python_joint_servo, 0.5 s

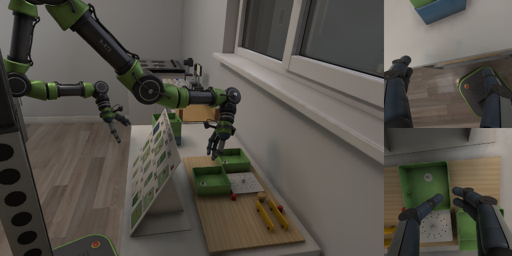R joints 9 34 51 -36 -108 -86, 563 -353 1001, -27 12 -96, 40 92 0, 16, tips 0 -17 145, 12 16 146, -12 16 146. L joints 2 -26 110 40 -87 33, 360 131 947, 51 -19 -84, -60 -77 -19, 126, tips 0 75 145, 12 -74 147, -12 -74 147. Torso joints 834. Base. Camera -21 -1022 1513, 53 74 -41, 83 -56 5
right.servo_j([0.164, 0.590, 0.886, -0.636, -1.880, -1.502])
right.gripper.move(0.016)
right.move_thumb(0.000, -0.017, 0.145)
right.move_index(0.012, 0.016, 0.146)
right.move_middle(-0.012, 0.016, 0.146)
left.servo_j([0.036, -0.448, 1.916, 0.697, -1.514, 0.568])
left.gripper.move(0.126)
left.move_thumb(0.000, 0.075, 0.145)
left.move_index(0.012, -0.074, 0.147)
left.move_middle(-0.012, -0.074, 0.147)
torso.move(0.834)
base.move(0.000, 0.000, 0.000)

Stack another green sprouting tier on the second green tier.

right.servo_j([0.155, 0.576, 0.818, -0.619, -1.819, -1.444])
right.gripper.move(0.017)
right.move_thumb(0.000, -0.017, 0.146)
